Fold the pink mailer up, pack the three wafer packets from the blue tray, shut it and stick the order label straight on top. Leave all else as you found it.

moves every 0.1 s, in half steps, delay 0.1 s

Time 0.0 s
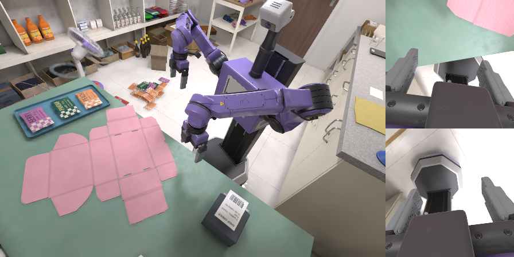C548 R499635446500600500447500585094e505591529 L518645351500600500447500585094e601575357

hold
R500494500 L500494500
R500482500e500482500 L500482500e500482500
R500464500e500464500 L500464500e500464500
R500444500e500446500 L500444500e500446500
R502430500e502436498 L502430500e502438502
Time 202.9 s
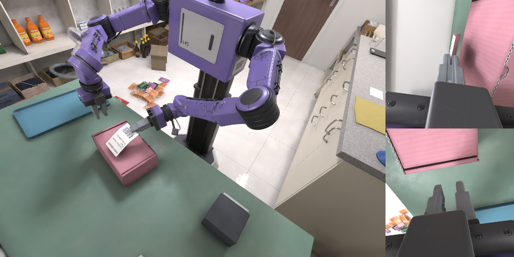C548 R427637379498600498429497430020e413588462 L457637365416525451518597518000e548573342

hold
hold
hold
R512504474 L499512506e483496507
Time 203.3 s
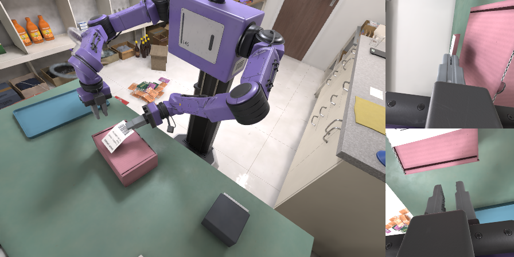C548 R428637378498600498429497430020e413588462 L455636365416525452518597518000e547572342

R524506449 L500526510e468492513
R540510425 L502536512e452488521
R546514416 L507542509e450492524
R551522419 L509542509e449492526
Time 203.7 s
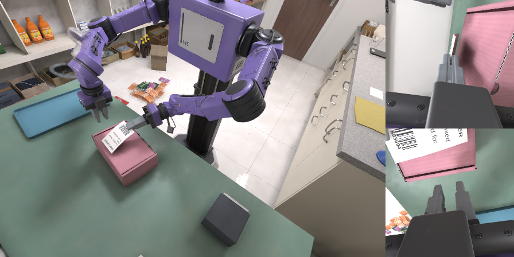C548 R430638373498600498428497430020e415589456 L455639367416525452518597518000e543572344

R555528424 L511542510e449492528
R558536430 L511542510e449492530
R558544438 L509542509e450498533
R545554457 L505530505e464498525
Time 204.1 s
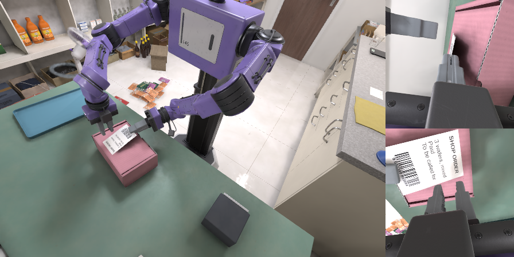C548 R438642361498600498428497430020e423590444 L457646368416525452518597518000e535570348

R528564474
R512558490
R503548496 L500502500
R500528500
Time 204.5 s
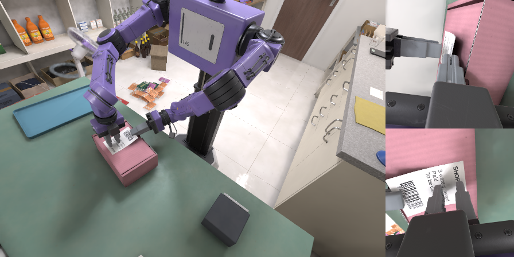C548 R444650356498600498429497430020e429593439 L457649369416525452518597518000e531570351

hold
R500512500 L500500500498500500500
hold
hold
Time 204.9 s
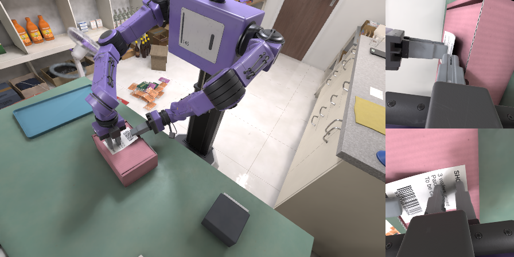C548 R444653356498600498429497430020e430593439 L457650369416525452519597518000e531570351

hold
L502494500500500500513
L504488503e489480506
L511486510e477470515
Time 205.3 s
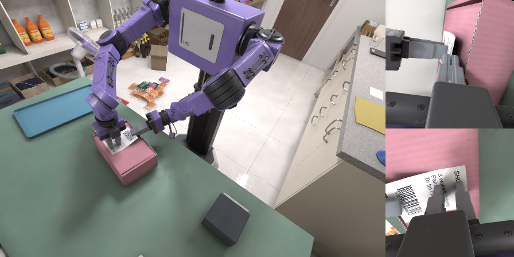C548 R444653356498600498429497430020e430593439 L457649369416525452519597518013e531570351

L518486517e463462527
L528486529e454460535
R500506500 L538482528500498498500e455452539
R500496500e500502502 L550478502504492488500e478436523
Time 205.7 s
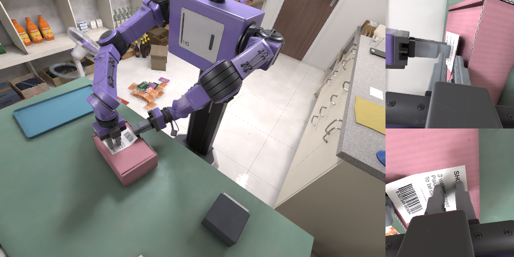C548 R444653356497600497429496430020e430594439 L460647371416525452519597518013e527565353

R502484502e495500503 L560474467509482479500e513424494
R512478512e491500509 L567472438513476470500e540408480
R523474522e483498516 L571468424516472466500e562404467
R539478537e480502523 L569468422518474464500
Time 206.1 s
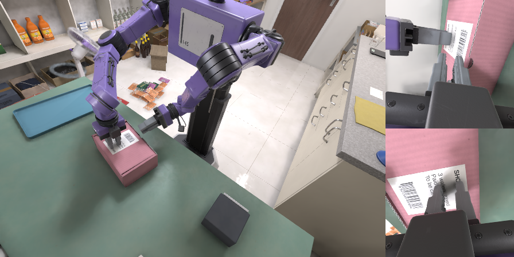C548 R444652356498600498429497430020e429594440 L468644369421533448525594523013e526555355

R549486548e479506527 L567468426520476463500e591406466
R553494551e481508529 L556470428524482463500e593400478
R551504549e486510526 L548470431528486462500e587392498
R535518534 L539472433530492462500e586394510
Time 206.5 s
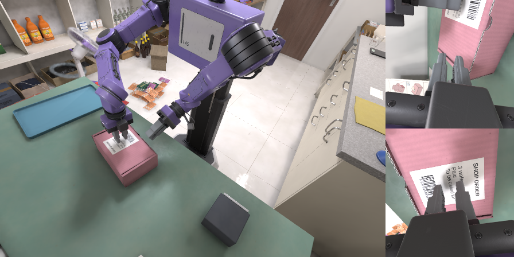C548 R450649362498600497429496430020e426594443 L478639358436552443539585535013e538541350

R521528522 L534472439534494463500e580398521
R509532509 L532472440534498463500e567402535
R504528503 L527472444536498467500e545408550
R502520500 L519478458526500476500
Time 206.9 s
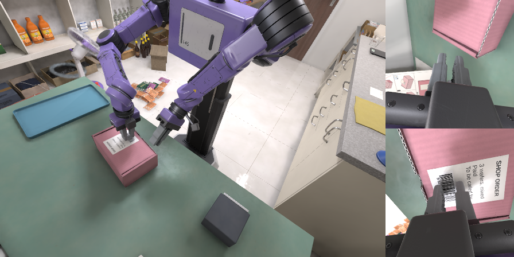C548 R455652366498600497428497430020e425596446 L484635348451572451552570549013e550525352

hold
R500508500
hold
hold
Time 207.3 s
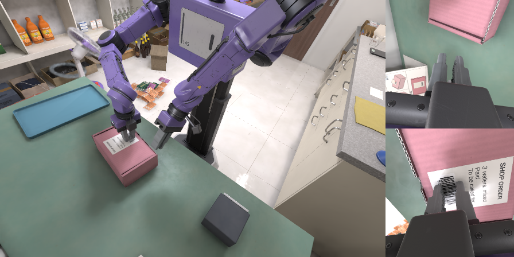C548 R455654366497600497429496430020e426597446 L486632343458581460559558556013e553517358

L500500498
R500502502500500498529 L500500498500500500537
R495468507 L503496496
R487430516e474468510 L507494495e500488512
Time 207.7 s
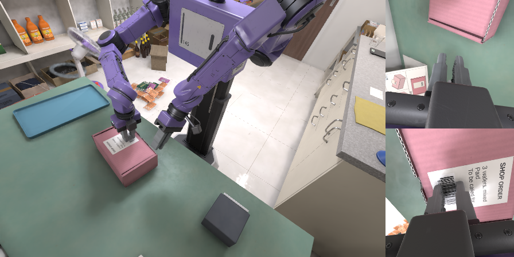C548 R455654367498600497429496430048e426597446 L486632343459582460559558556031e553516358

R469406542502500498500e452456533 L507490493e501480516
R454406574e440458561 L511488496e499478522
R439418602504500499500e431458588 L511486498e501478520
R431424615503500496500e433458605 L512486498e501480520
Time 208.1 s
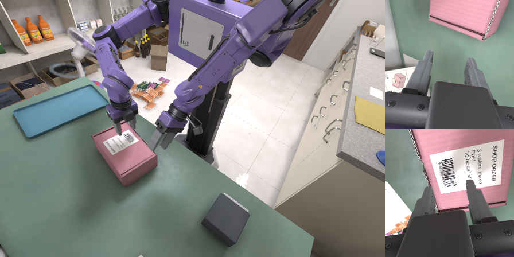C548 R451642373498600498428497430049e417591453 L488631342459582460559558557050e553514360

R428430620505500497500e439456614 L511486496e501480520
R431436615505500497500e448456613 L511488494e501482520
R450452585e466466584
R471470552
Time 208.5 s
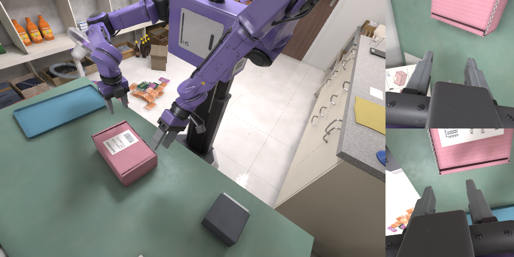C548 R440631390500600499428499430049e409584470 L489629341459582460559558557050e554511363

L502498498
hold
hold
R498500500
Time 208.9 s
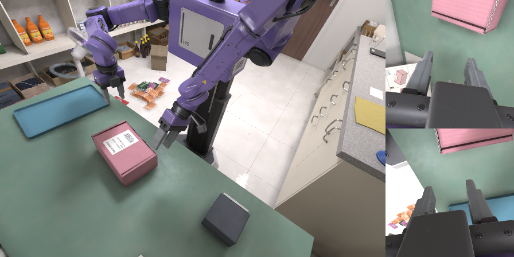C548 R438628394500600499428500430049e408583473 L490628341459582460559558556050e554510364

hold
hold
hold
hold
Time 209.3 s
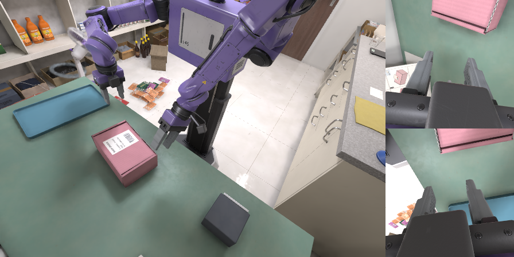C548 R437628394500600500428500430049e408583473 L490629341459582460559558556050e554510364

hold
hold
hold
hold
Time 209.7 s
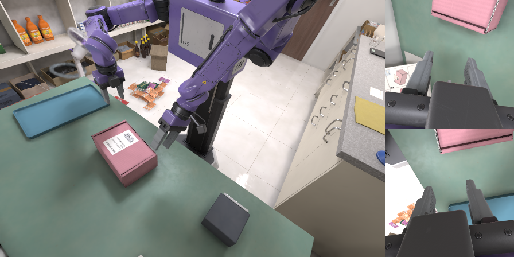C548 R437628394500600500428500430049e408583473 L490629341459582460559558556050e554510364

hold
hold
hold
hold
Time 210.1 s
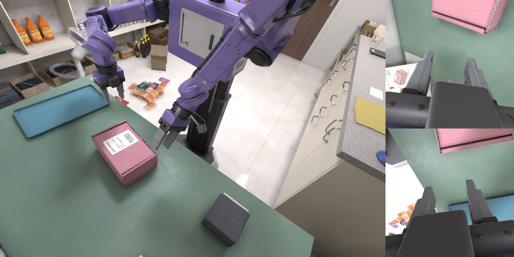C548 R437628394500600500428500430049e408583473 L490629341459582460559558556050e554510364

done
